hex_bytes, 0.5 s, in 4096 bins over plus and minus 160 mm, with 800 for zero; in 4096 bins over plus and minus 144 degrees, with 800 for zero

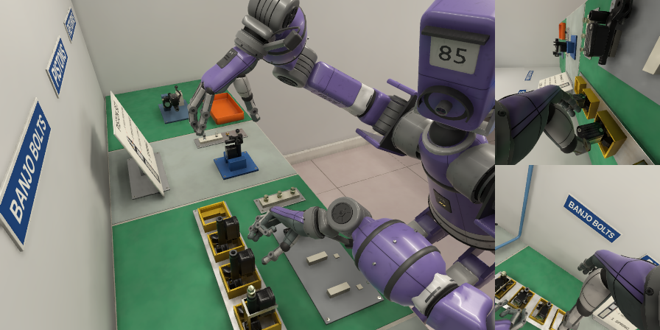R -52 309 561, 0 100 0, -93 0 -36, 96, tips 15 -12 123, 21 106 124, 4 106 125, -13 107 122. L 6 589 481, -74 62 -28, 34 -1 -94, 56, tips 15 -12 125, 24 -83 125, 6 -82 126, -10 -40 63. Base. Camera 1491, -2 59 80, 100 4 0

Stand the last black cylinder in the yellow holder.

80080080080080080000080080080080080080080080080080080080087F7356758029127FF68E8008008008008008008008008008037FC80D800800800
